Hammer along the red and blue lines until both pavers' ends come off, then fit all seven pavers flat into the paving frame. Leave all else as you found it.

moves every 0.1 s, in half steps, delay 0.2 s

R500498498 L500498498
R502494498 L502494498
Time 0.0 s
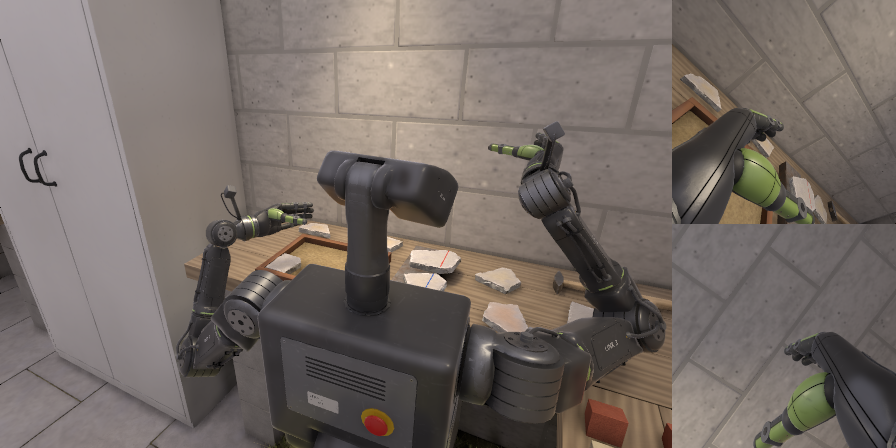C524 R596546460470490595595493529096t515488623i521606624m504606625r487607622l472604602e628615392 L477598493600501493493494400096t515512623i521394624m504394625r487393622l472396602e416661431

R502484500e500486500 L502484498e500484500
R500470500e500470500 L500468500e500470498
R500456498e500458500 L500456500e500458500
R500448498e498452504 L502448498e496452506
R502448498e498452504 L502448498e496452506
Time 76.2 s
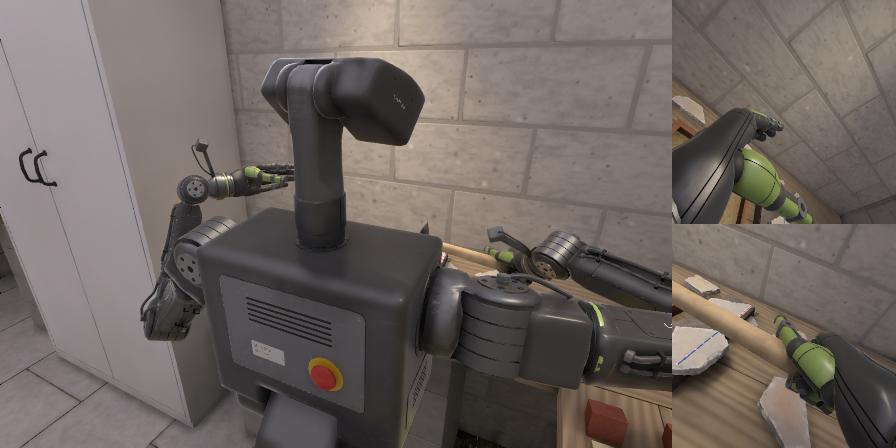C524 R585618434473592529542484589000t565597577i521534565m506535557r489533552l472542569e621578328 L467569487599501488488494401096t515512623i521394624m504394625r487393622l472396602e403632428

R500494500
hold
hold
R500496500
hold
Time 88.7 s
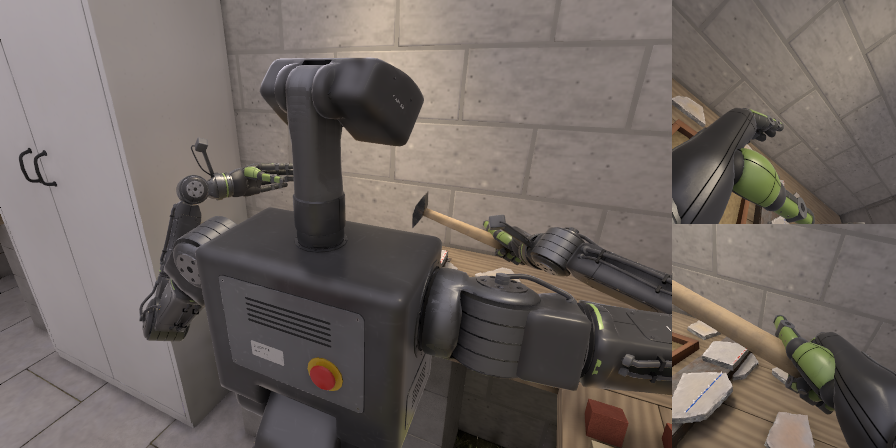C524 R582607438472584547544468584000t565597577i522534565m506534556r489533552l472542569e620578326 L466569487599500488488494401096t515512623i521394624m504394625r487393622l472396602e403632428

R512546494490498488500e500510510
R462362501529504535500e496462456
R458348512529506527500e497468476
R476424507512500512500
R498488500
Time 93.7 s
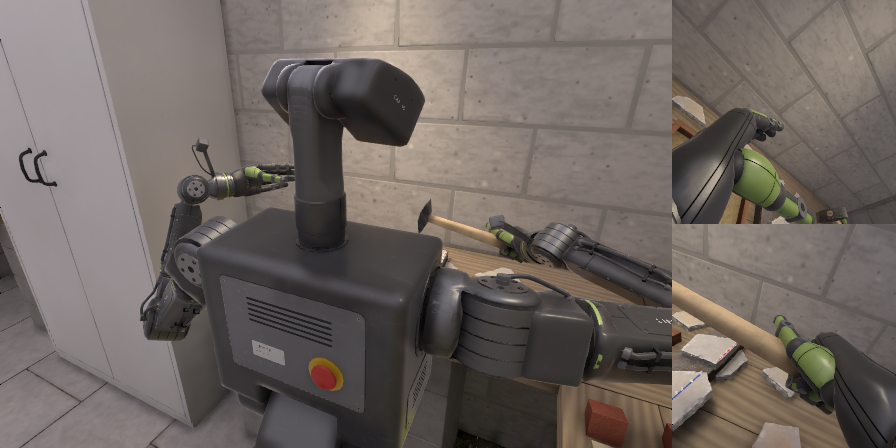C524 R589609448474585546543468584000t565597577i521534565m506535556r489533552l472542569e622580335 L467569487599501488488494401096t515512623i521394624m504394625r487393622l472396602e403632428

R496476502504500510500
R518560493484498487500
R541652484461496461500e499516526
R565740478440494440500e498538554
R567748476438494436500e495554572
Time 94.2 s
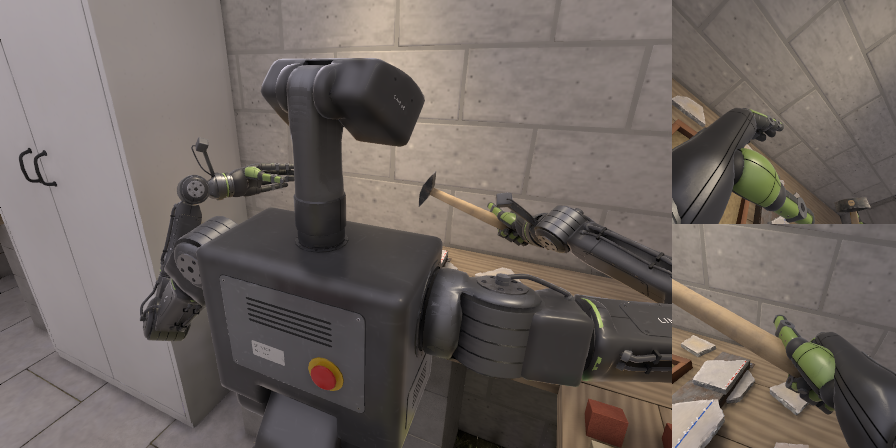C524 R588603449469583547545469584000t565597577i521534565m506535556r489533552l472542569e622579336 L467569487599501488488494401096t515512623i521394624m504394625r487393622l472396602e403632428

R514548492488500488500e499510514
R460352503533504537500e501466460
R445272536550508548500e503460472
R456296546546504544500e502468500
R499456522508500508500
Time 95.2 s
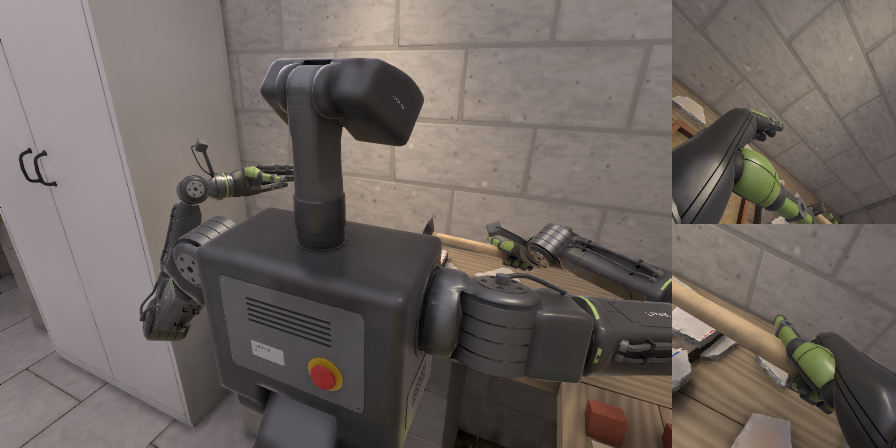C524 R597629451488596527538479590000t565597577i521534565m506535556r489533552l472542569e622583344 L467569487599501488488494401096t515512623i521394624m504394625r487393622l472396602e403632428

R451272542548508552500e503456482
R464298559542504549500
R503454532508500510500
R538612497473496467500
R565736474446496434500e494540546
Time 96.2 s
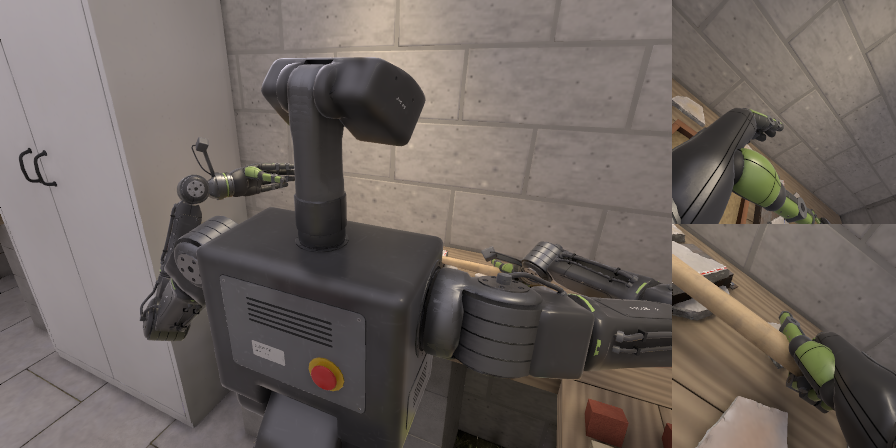C524 R603637456490597523537482591000t564599574i522535564m506535557r489533554l472541572e622585349 L467569487599501488488494401096t515512623i521394624m504394625r487393622l472396602e403632428

hold
R502492500
R500492500
R498480498506500504500
R494466498512502508500
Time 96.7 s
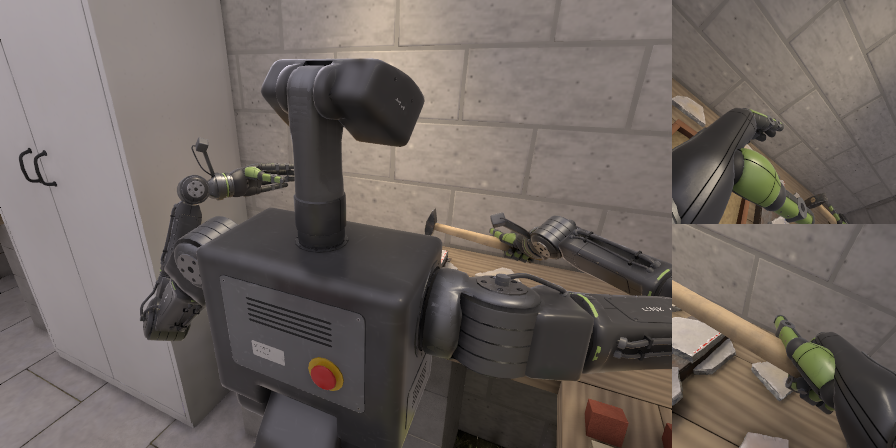C524 R597618458479591535541476588000t565597577i521534565m506535556r489533552l472541569e622581346 L467569487599501488488493401096t515512623i521394624m504394625r487393622l472396602e403632428

R492448500518504511500
R488434500523506515500
R486428501525506517500
R486432501525504515500
R490446502520504513500
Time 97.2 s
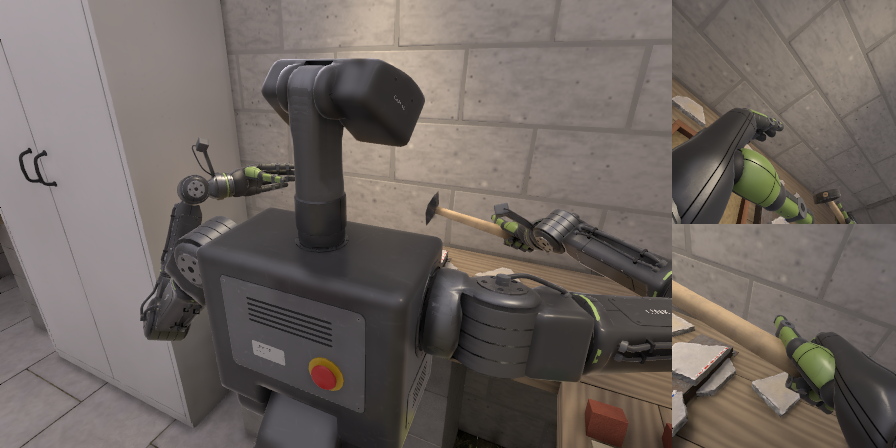C524 R595608458475586545545469584000t565597577i521534565m506535556r489533552l472541569e622580343 L467569487599501488488494401096t515512623i521394624m504394625r487393622l472396602e403632428

R498476500510502506500
R518560491489500484500
R539652483465498459500e498516512
R561740478444494436500e495536540
R563748476442494432500e490552560
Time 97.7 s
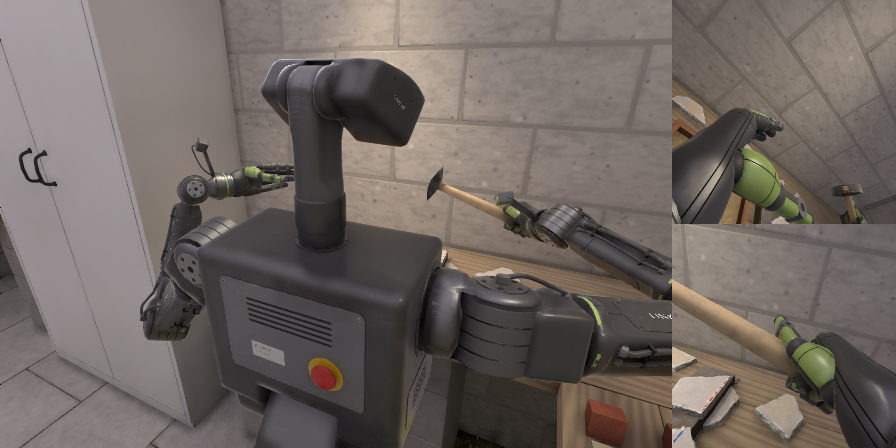C524 R595603459475581554547462580000t565597577i521534565m506535556r489533552l472541569e622581341 L467569487599501488488494401096t515512623i521394624m504394625r487393622l472396602e403632428

R512550492488498488500
R458352498531504539500
R432270502550508550500
R428296491546504542500e503464460
R475456477508500508500e499482482
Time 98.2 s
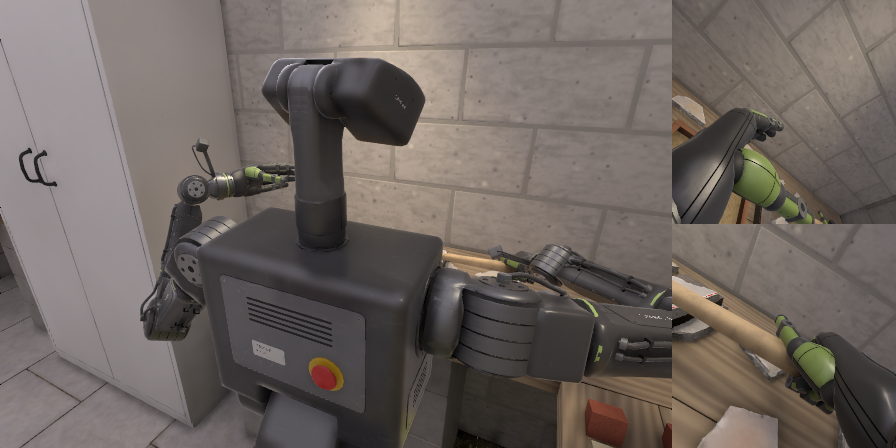C524 R602626456488591539541468586000t565597577i521534565m506535556r489533552l472542569e622585342 L467569487599501488488493401096t515512623i521394624m504394625r487393622l472396602e403632428

R525612479471496469500
R563738478442494438500
R565752478440494434500e490558566
R512550494488498486500e499506514
R460352499531504537500e504462458
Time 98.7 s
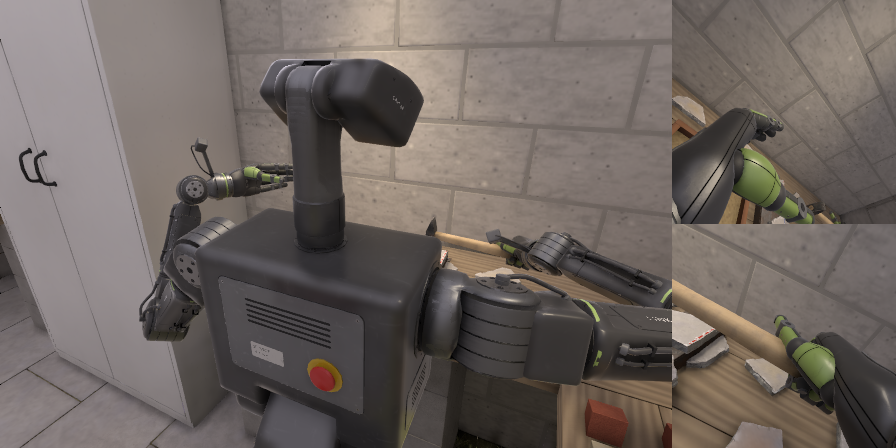C524 R600628452495593535538469587000t565597577i521534565m506535556r489533552l472541569e622585342 L467569487599501488488494401096t515512623i521394624m504394625r487393622l472396602e403632428

R432270504550510548500e502458454
R428294491546506544500e500466458
R475456477508500508500
R527614479471496469500
R563736480442494438500e498544546
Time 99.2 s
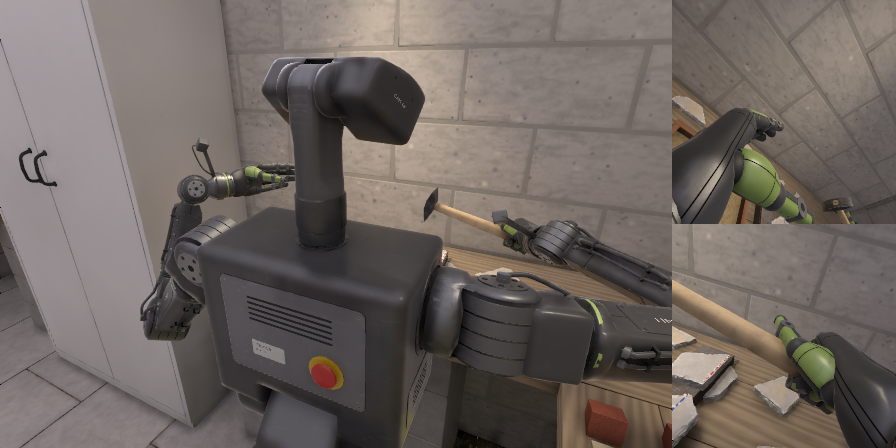C524 R591603452475580555548461579000t565597577i521534565m506535556r489533552l472541569e622580335 L467569487599501488488494401096t515512623i521394624m504394625r487393622l472396602e403632428

R565750478438494434500e494554568
R512548494488498488500e498510512
R464364499529504533500e502468458
R460348509531506527500e501468476
R476422505
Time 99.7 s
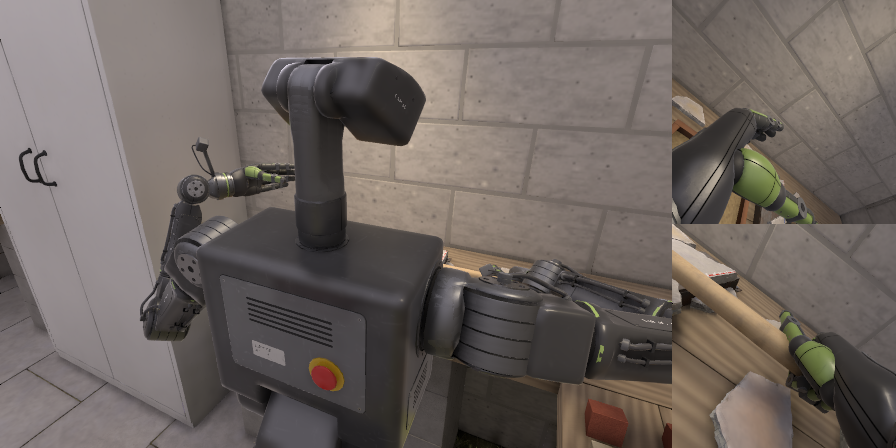C524 R600636447496595532535472589000t564600573i522535565m506535557r489533553l472542572e621586339 L467569487599501488488494401096t515512623i521394624m504394625r487393622l472396602e403632428

hold
hold
hold
hold
R494482496506502506500
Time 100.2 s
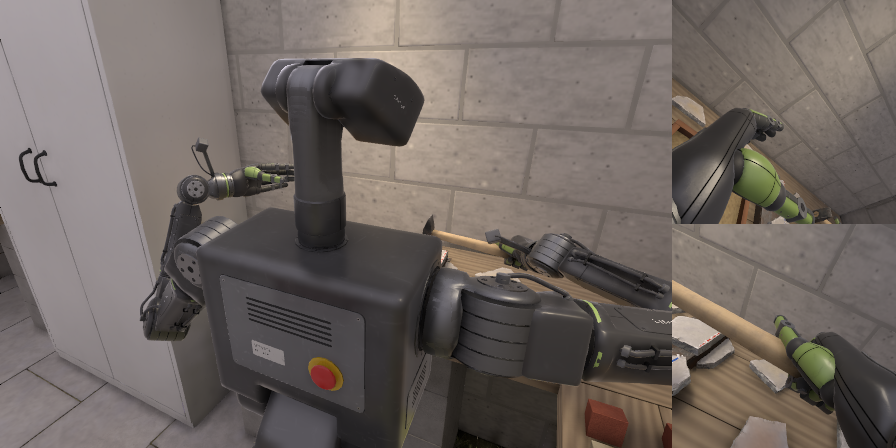C524 R594617449486589544541465584000t565597577i521534565m506535556r489533552l472542569e622582336 L467569487599501488488493401096t515512623i521394624m504394625r487393622l472396602e403632428

R488468496510502510500
R482452495514502513500
R476440493519500515500
R474434493519500517500
R476438493519502517500
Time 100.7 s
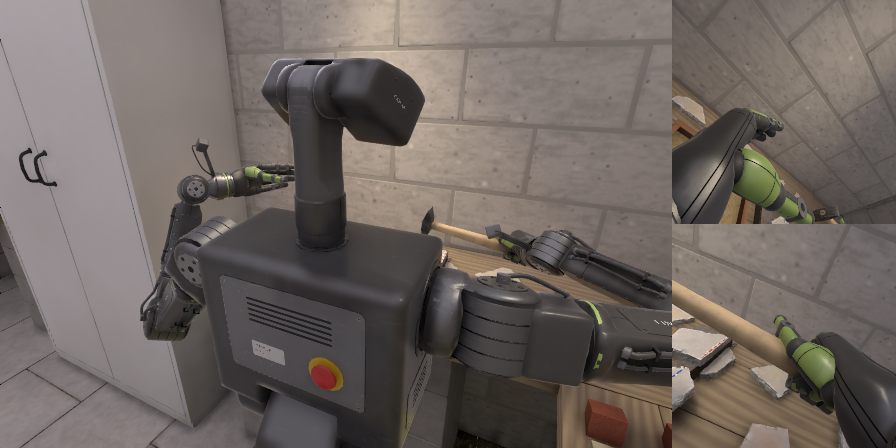C524 R592612448483586549543462582000t565597577i521534565m506535556r489533552l472541569e622581334 L467569487599501488488494401096t515512623i521394624m504394625r487393622l472396602e403632428

R482452495514502513500
R490480496
R514554492488498486500
R539640485465496465500
R565730478442496442500e499538540
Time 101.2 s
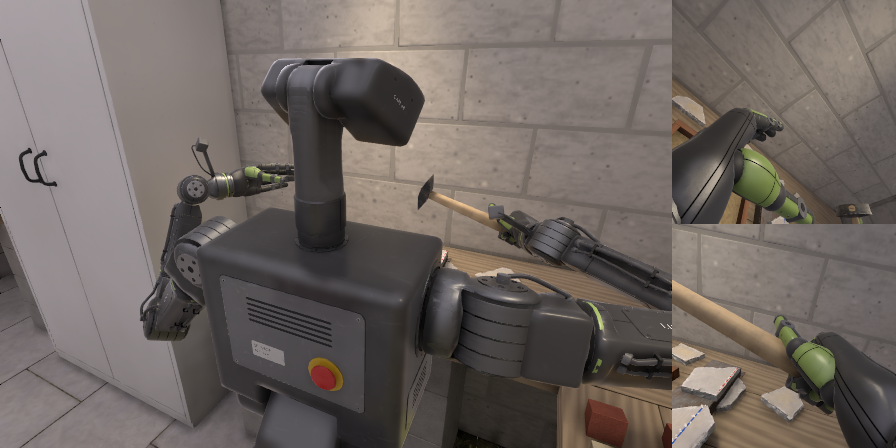C524 R586599447476577559548457576000t565597577i521534565m506535556r489533552l472542569e621580332 L467569487599501488488494401096t515512623i521394624m504394625r487393622l472396602e403632428

R567744476438494438500e496552562
R514548492488498488500e498506512
R456354500533504537500e500462458
R432290504548508542500
R434330488539504535500
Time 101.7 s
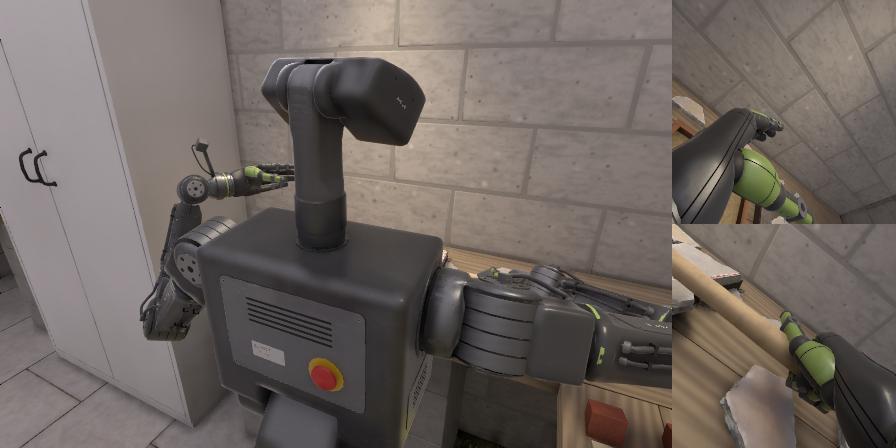C524 R598636443498594533535469589000t564600573i522535565m506535557r489532553l472541571e621586335 L467569486599501488488494401096t515512623i521394624m504394625r487393622l472396602e403632428

R477464479506500506500
R521588481475496475500
R559708480446496446500e502540542
R567740478440494438500e500556560
R514548493488498488500e498512512
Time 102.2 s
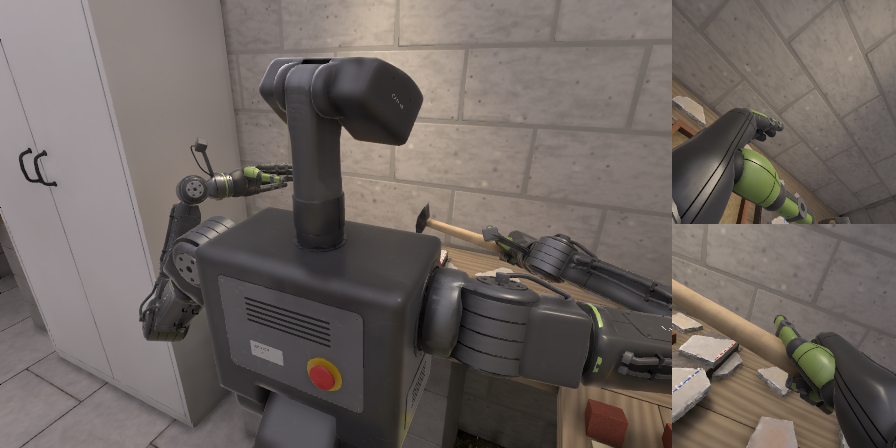C524 R589614441486587548541461582000t565597577i521534565m506534556r489533552l472541569e621581329 L466569486599500488488494401096t515512623i521394624m504394625r487393622l472396602e403632428

R458354500533504535500e497464460
R434296502545506540500e496456458
R438340488535502533500e495468466
R479468479504500506500e495492484
R519582481477498477500e500508508
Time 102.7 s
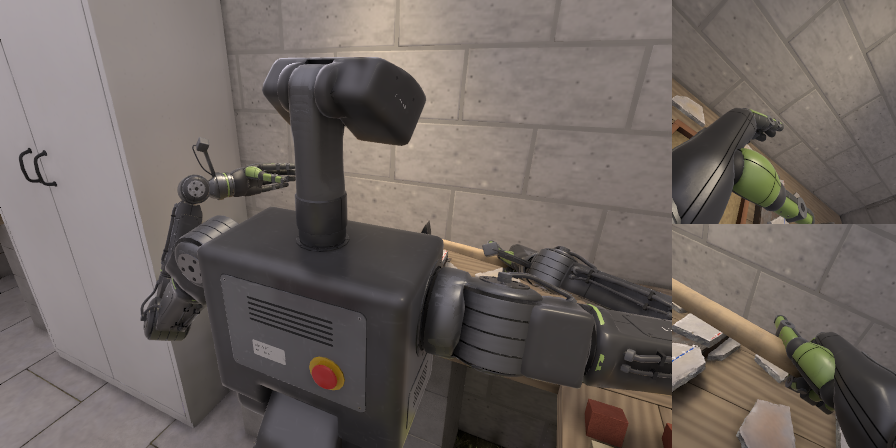C524 R588613440484585550542461582000t565597577i521534565m506535556r489533552l472542569e621581327 L467569487599501488488494401096t515512623i521394624m504394625r487393622l472396602e403632428

R557700480450496448500
R567734478442496438500
R512548494488498488500
R462362503529504535500
R458350514531506527500
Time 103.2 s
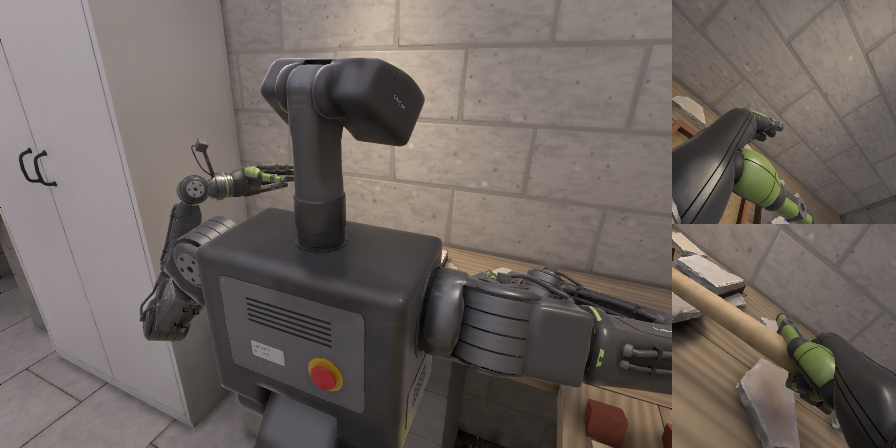C524 R594638436504595531533469589000t563601571i522535565m506535557r489533555l472541574e621586332 L467568487599501488488494401096t515512623i521394624m504394625r487393622l472396602e403632428

R476426505514500509500
R496486500
R500494500500500498500
hold
hold
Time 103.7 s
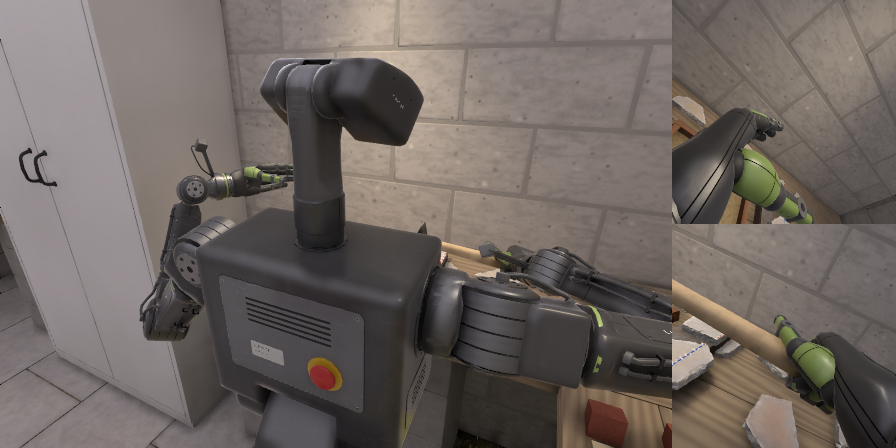C524 R587617437487588546540462583000t565597577i521534565m506534556r489533552l472542569e620581326 L467569487599500488488494401096t515512623i521394624m504394625r487393622l472396602e403632428

hold
hold
R500496500
hold
hold
R500496500
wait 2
R496484498504500508500
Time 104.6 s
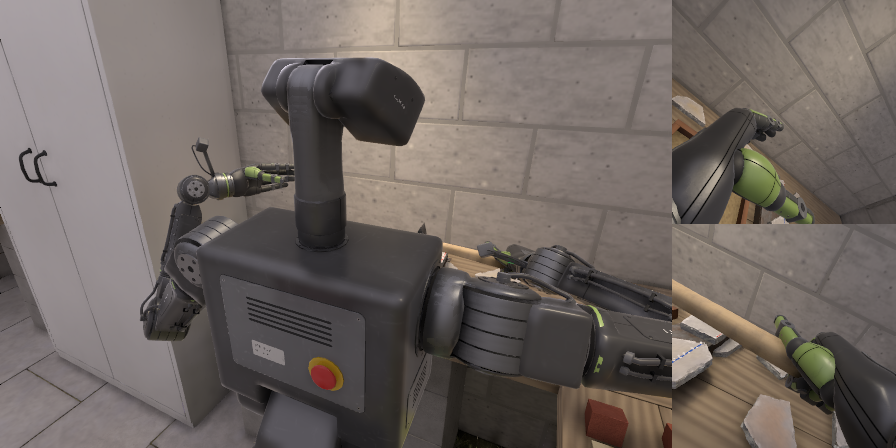C524 R587617437489588545540462583000t565597577i521534565m506534556r489533552l472542569e620582327 L467569487599501488488494401096t515512623i521394624m504394625r487393622l472396602e403632428

R490466498508498512500
R486450501511498518500
R482442501511500520500e500478492
R486448499511500518500e498480490
R492470498507498514500e498490488
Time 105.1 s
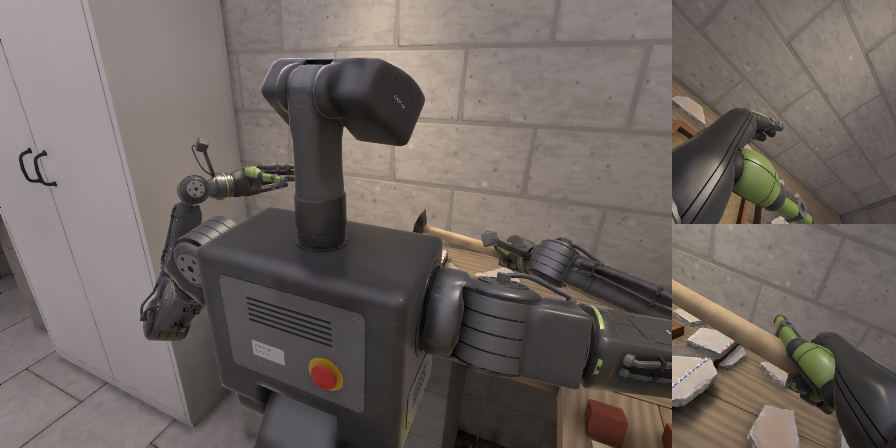C524 R585609437482585550542461582000t565597577i521534565m506534556r489533552l472542569e620580325 L467569487599501488488494401096t515512623i521394624m504394625r487393622l472396602e403632428

R508532494492498496500
R530604489475498475500
R557702482452496448500
R565736476444496438500
R512548494488498488500
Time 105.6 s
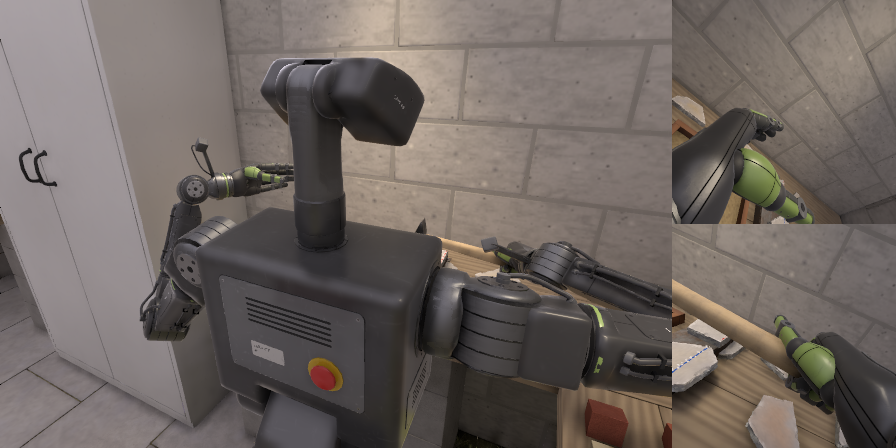C524 R588620436489591541538466586000t565597577i521534565m506534556r489533552l472542569e620579326 L467569487599501488488494401096t515512623i521394624m504394625r487393622l472396602e403632428

R462352507531504537500e497456464
R451284542548508544500
R464322551541504537500
R501462530508502506500
R536596503475498473500
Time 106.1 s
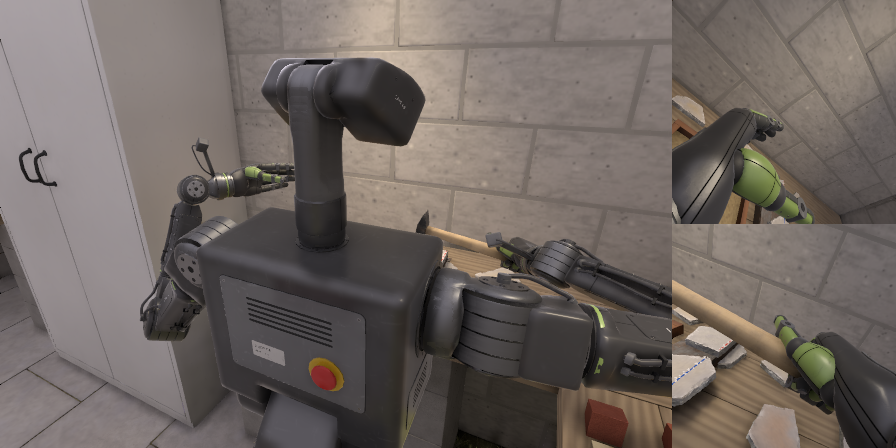C524 R586608440478583551543461581000t565597577i521534565m506534556r489533552l472542569e620580326 L467569487599501488488494401096t515512623i521394624m504394625r487393622l472396602e403632428

R565718482444496444500e502542548
R569742475438494438500e500552566
R514548492488498488500
R460352503533506535500
R445278534550510544500
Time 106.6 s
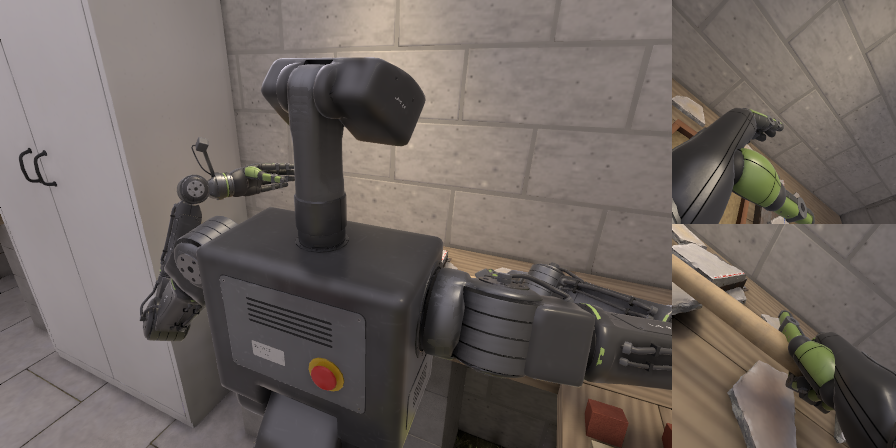C524 R596639440499596528532473591000t563602570i522535565m506535558r489532556l473542575e621586336 L467568486599501488488494401096t515512623i521394624m504394625r487393622l472396602e403632428

R455312542543504540500
R497460522508500508500e503492516
R536604497473496471500e501510520
R567724482444494442500e500540544
R571744475438494436500e498552562
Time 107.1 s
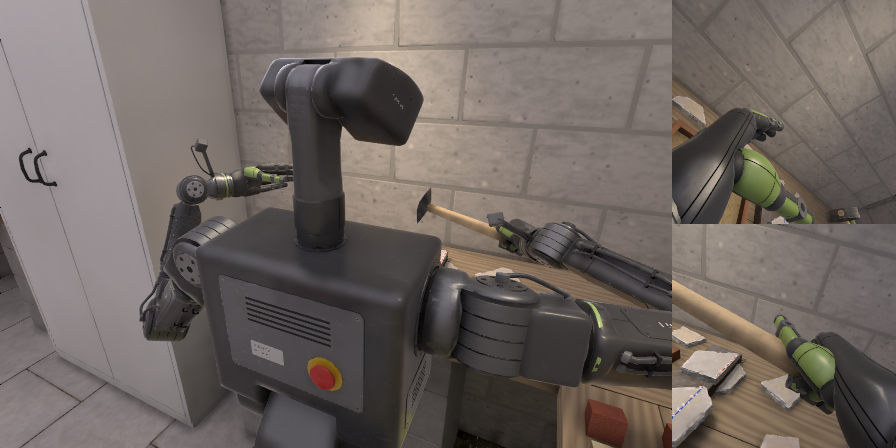C524 R589609446480584550543462582000t565597577i521534565m506534556r489533552l472541569e621580332 L467569487599500488488494401096t515512623i521394624m504394625r487393622l472396602e403632428

R514546492488498488500
R462364499531506533500
R456350512531508527500
R474424505514502509500
hold
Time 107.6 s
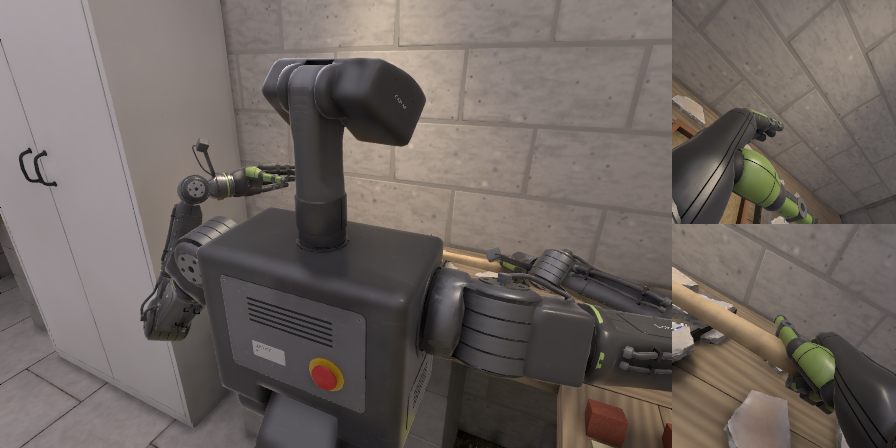C524 R593620445486589543539465585000t565597577i521534565m506534556r489533552l472542569e621584333 L467569487599501488488494401096t515512623i521394624m504394625r487393622l472396602e403632428

hold
hold
hold
R496482502504500506500
R492466504508500510500
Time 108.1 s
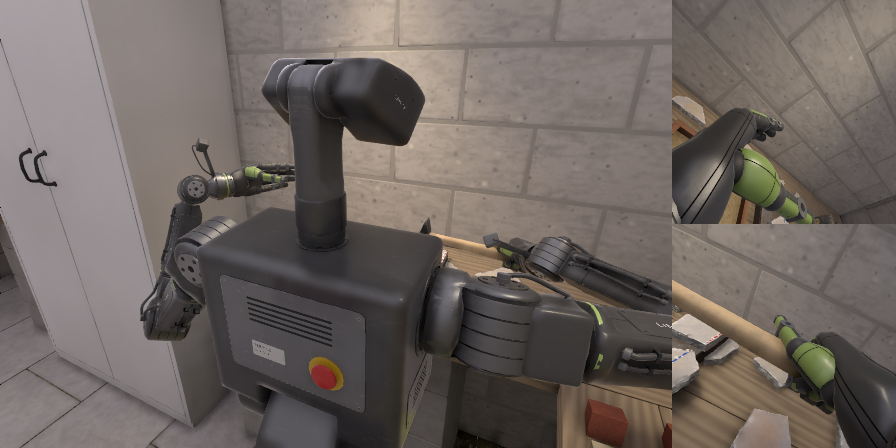C524 R592617445487589544540464585000t565597577i521534565m506534556r489533552l472541569e621582333 L467569487599501488488494401096t515512623i521394624m504394625r487393622l472396602e403632428

R488448508513502516500
R486438510517502519500
R484432513519502521500
R484436511517502521500e500488502
R488448508513502518500
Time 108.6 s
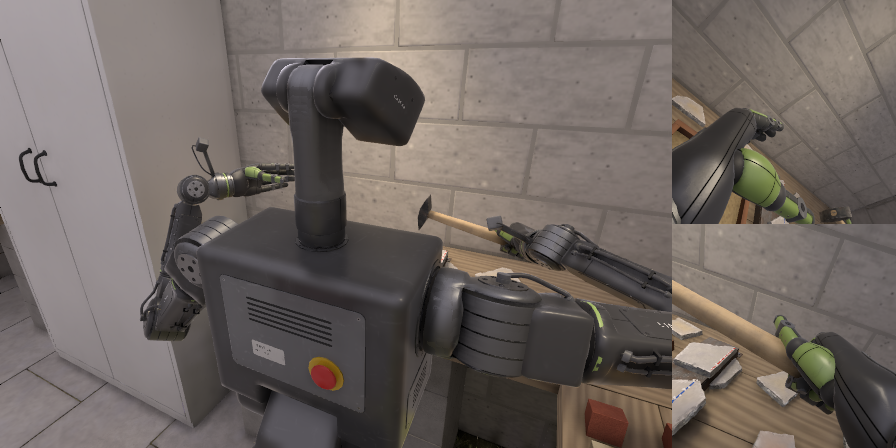C524 R589606448479583552544461581000t565597577i521534565m506534556r489533552l472541569e621581333 L467569487599501488488494401096t515512623i521394624m504394625r487393622l472396602e403632428

R496478504
R518560493486500487500
R545650484461496461500
R571738477438494440500e499540540
R571748475436494438500e496550562
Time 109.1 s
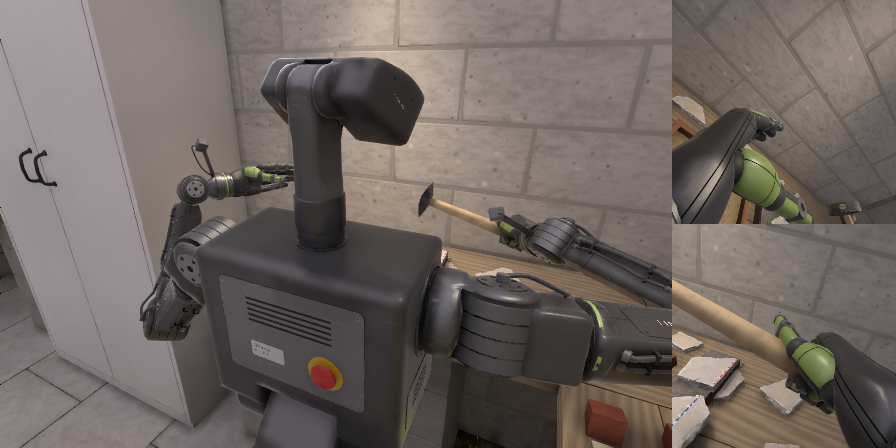C524 R590608448480584550545462581000t565597577i521534565m506534556r489533552l472541569e622580334 L467569487599501488488494401096t515512623i521394624m504394625r487393622l472396602e403632428

R512548492488498488500e498508512
R456354504533506535500e501470464
R441274534552510548500e501464482
R452298544546504544500e504468504
R497454520508500508500
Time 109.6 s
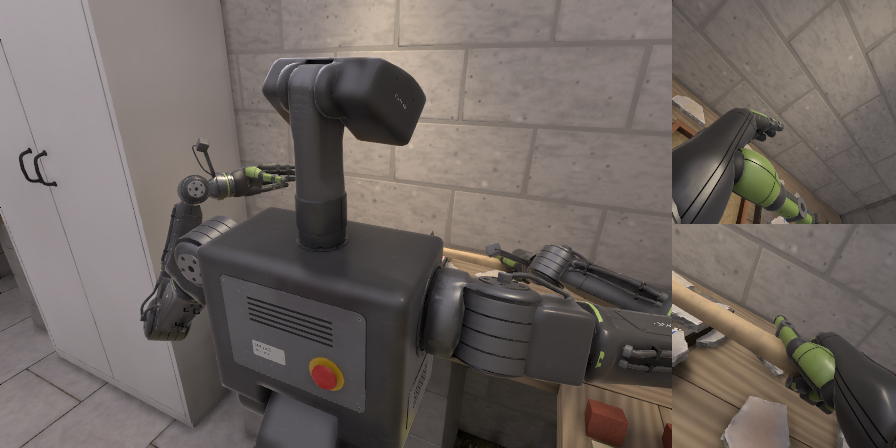C524 R594618448484588544542466584000t565597577i521534565m506534556r489533552l472542569e621584335 L467569487599501488488494401096t515512623i521394624m504394625r487393622l472396602e403632428

R538610495471498467500
R571736477442494438500
R573748473438492436500e494552556
R514550490488498488500e498504512
R458352506533506537500e503466466
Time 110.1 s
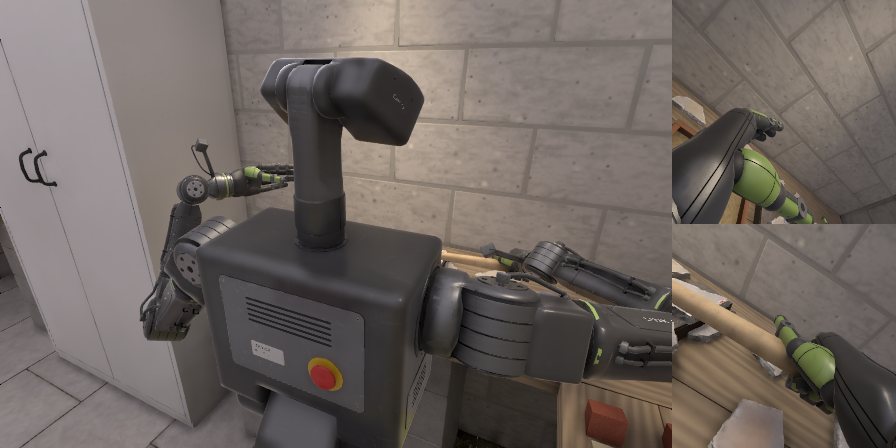C524 R600635450499596529535473590000t565598575i522534565m506535557r489533553l472541570e622585341 L467569487599501488488494401096t515512623i521394624m504394625r487393622l472396602e403632428

R445274542550510548500e504462488
R458298556544504544500
R501456528506500508500
R540612497471498469500
R569734475444496438500e495540536
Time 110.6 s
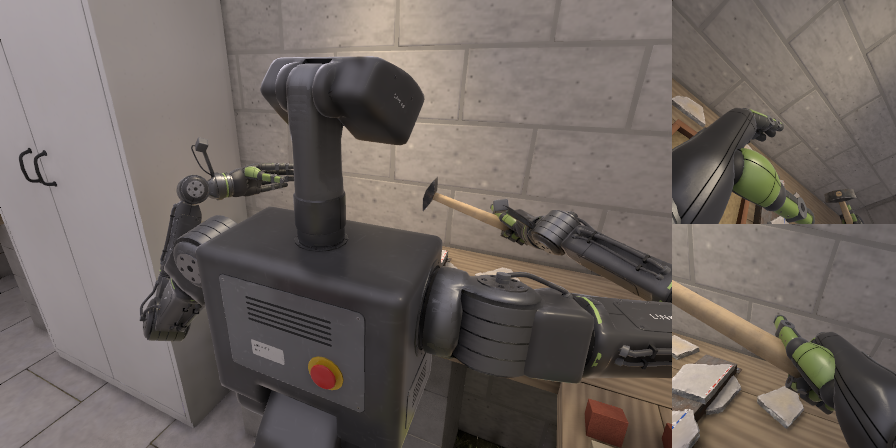C524 R592601458473580554547462580000t565597577i521534565m506534556r489533552l472541569e622581340 L467569487599500488488494401096t515512623i521394624m504394625r487393622l472396602e403631428

R571746471442494432500e490552556
R514546492490498486500e498508510
R462368499527504535500e505468466
R458354512529506529500e503468480
R474422507e502484496
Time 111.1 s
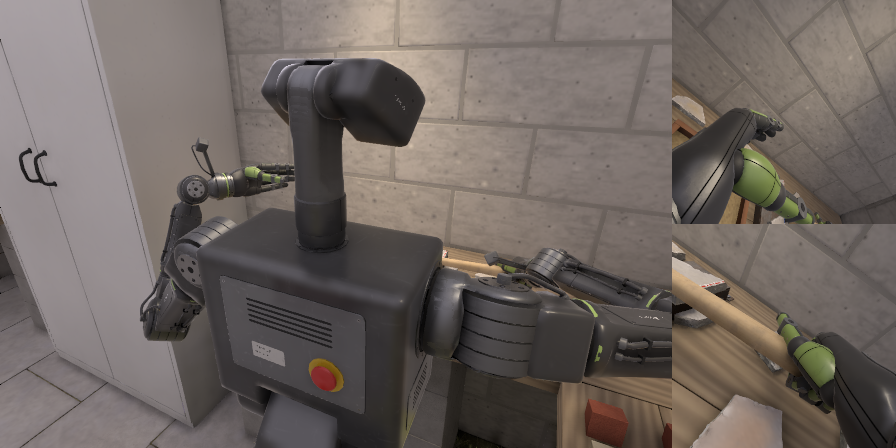C524 R603632454493594533537472588000t565597576i522534565m506535557r489533552l472542569e621587345 L467569487599501488488494401096t515512623i521394624m504394625r487393622l472396602e403632428

R496486498
hold
hold
hold
hold
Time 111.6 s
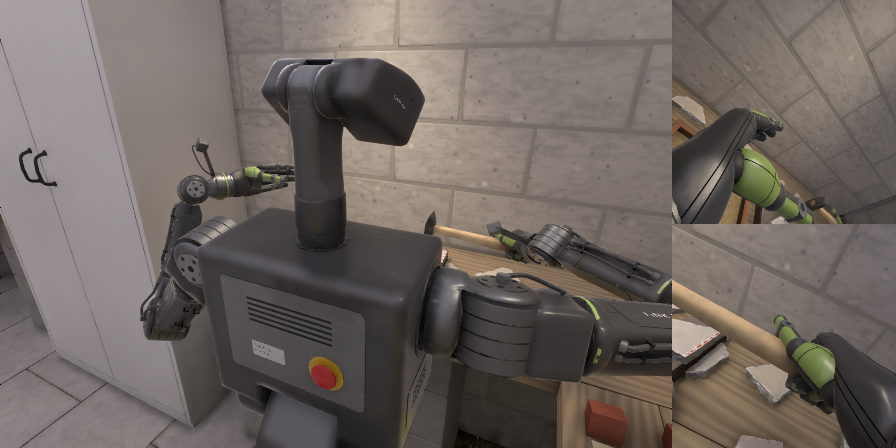C524 R598617456486590542541467585000t565597577i521534565m506534556r489533552l472541569e622583343 L467569487599501488488493401096t515512623i521394624m504394625r487393622l472396602e403632428

R500494496
hold
R500494498502500504500
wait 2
R496482500506500508500
R492468502510502512500
